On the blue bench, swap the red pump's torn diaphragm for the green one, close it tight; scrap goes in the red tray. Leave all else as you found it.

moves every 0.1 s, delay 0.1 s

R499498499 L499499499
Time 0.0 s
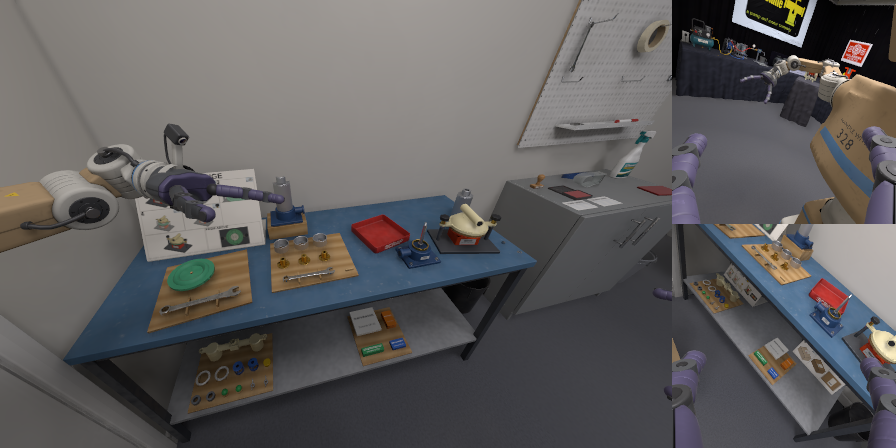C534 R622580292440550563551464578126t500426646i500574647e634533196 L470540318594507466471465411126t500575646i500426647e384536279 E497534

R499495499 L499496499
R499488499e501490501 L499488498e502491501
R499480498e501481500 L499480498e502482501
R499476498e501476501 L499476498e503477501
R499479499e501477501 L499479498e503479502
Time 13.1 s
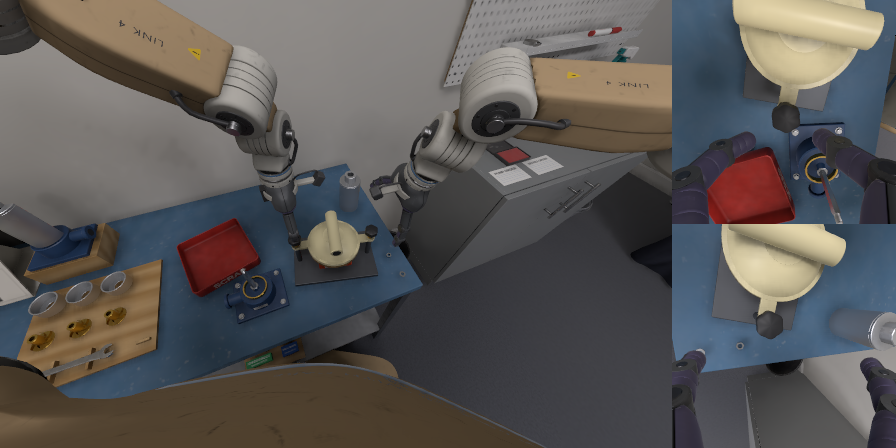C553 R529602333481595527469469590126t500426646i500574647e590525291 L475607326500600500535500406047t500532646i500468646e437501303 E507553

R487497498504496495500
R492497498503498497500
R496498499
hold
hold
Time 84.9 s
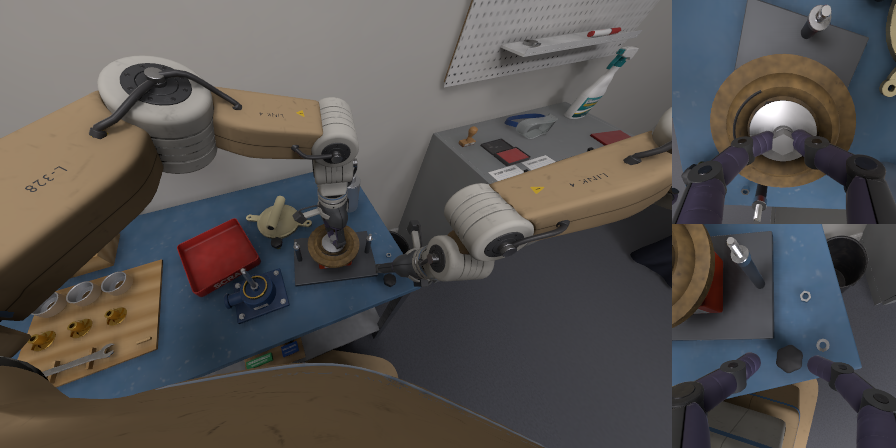C553 R537628309486592536599512508039t500472646i500528646e591532292 L500624329500600500439500579010t500513646i500486646e455534308 E507553

L500498500500443500500e503500499
L500498500501443500500e502498498
L500498500501443500500
L500498500500444499500e500501501
L500498500500444499500e501497501
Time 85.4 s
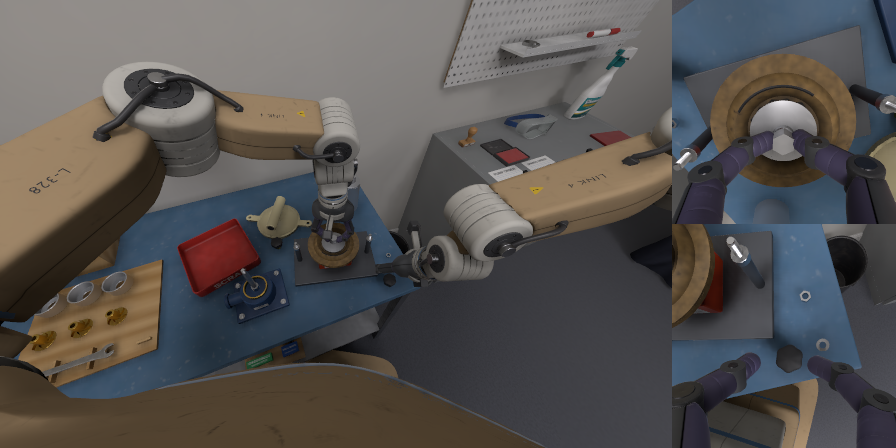C553 R537628309486592536599512508039t500472646i500528646e591532292 L500624329500600500400500490010t500513646i500487646e455534308 E507553

L499498500500443500500e502497500
L499498500500443500500e501500500
L499498500501443500500
L499498500501448500500t500479490i500529485e501502501
L499498500500466500500t500493497i500510496
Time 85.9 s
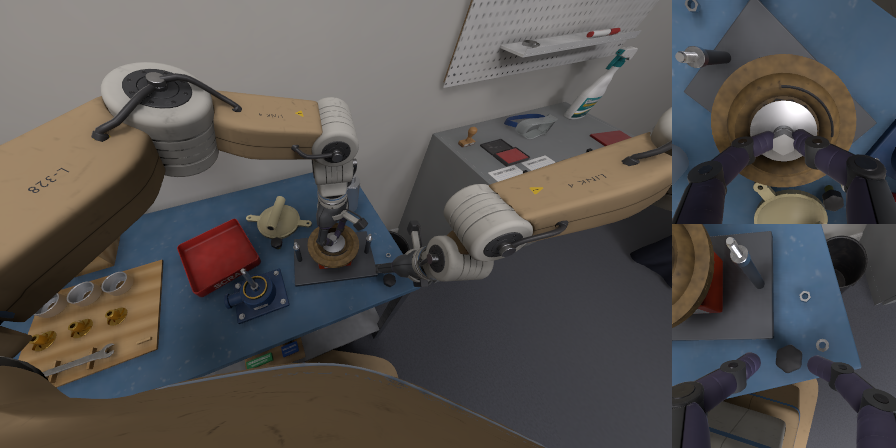C553 R537628309486592536599512508039t500472646i500528646e591532292 L500624329500600500447500416010t500513646i500487646e454534308 E507553

Lt500501500i500499500
Lt500503500i500497500
Lt500504500i500495500
Lt500506499i500493500
Li500495500
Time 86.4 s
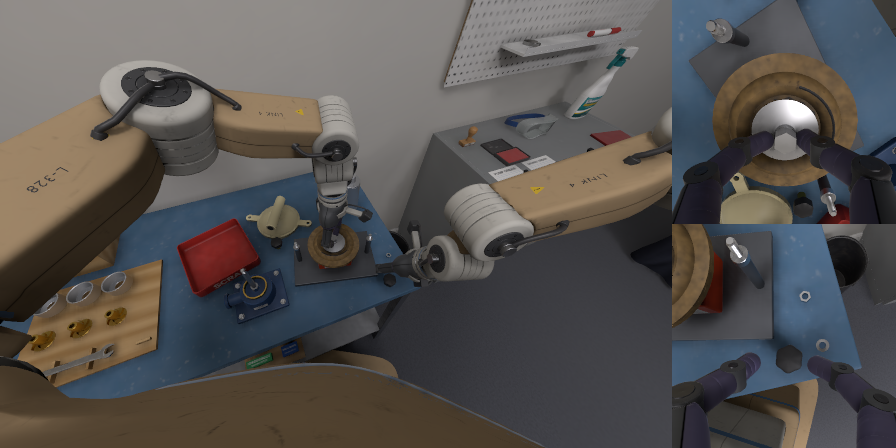C553 R537628309486592536599512508039t500472646i500528646e591532292 L500624329500600500465500406021t500520646i500482646e455534308 E507553

hold
L499499499500503500500
L499499499500522500500t500500501
L499498499500543500500
L500498498500554500500
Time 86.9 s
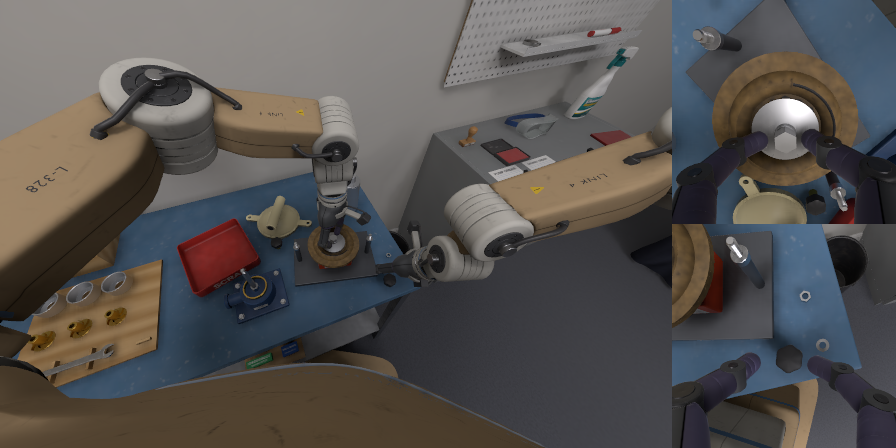C553 R537628309486592536599512508039t500472646i500528646e591532292 L500624330500600500439500421027t500523646i500479646e455533308 E507553

L499499499500556500500e506487497
L499499498500557500500
L499498499500557499500
L499498499500556499500
L499499499500555500500e504496498
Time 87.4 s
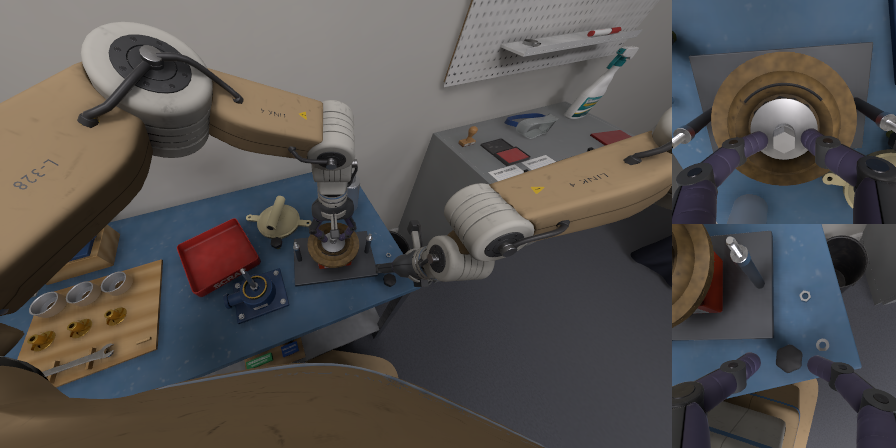C553 R537628309486592536599512508039t500472646i500528646e591532292 L500624330500600500400500509027t500522646i500479646e457526307 E507553

L499499498500556500500e503501499
L500498498500556500500e503502499
L500498499500556500500e501500500
L499499499500555500500e501501500
L499499499500556500500e501501500
